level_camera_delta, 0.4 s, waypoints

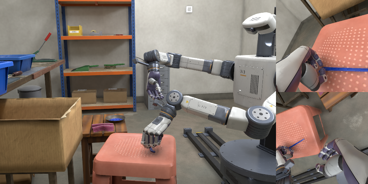R 93 267 1220, 33 42 -84, -30 89 33, 18, tips 15 30 124, 21 63 125, 4 63 126, -12 65 122, -28 66 109. L 50 439 973, -5 100 -3, 80 6 60, 0, tips 18 -36 106, 18 -57 108, 6 -43 74, -10 -40 66, -22 -39 60. Camera 898, 0 20 98, 100 1 0

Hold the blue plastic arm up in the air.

R500500500t500499500i500500500r500500500l500500500 L499508500501500499501t500499500i500500500m500500500r500499500l500500501
